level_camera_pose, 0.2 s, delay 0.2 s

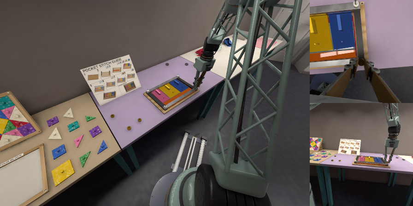R 372 628 792, -1 100 0, 91 1 42, 25. Base. Head -13 48. Camera 705, 0 74 67, 100 0 0
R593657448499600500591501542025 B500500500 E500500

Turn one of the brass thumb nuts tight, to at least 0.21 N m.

R593657448500600500597500478015
